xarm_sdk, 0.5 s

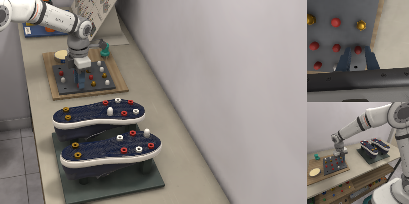R 478 335 822, 0 0 -100, 21 -98 0, 28. Base. Camera 281 -868 1663, 30 74 -60, 95 -31 10
arm.set_servo_cartesian([477.7, 334.9, 821.7, 179.7, -0.1, 12.0])
arm.set_gripper_position(218)
base.move(0.0, 0.0, 0.0)

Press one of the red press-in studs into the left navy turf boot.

arm.set_servo_cartesian([477.8, 335.0, 819.8, 179.7, -0.1, 12.0])
arm.set_gripper_position(2)
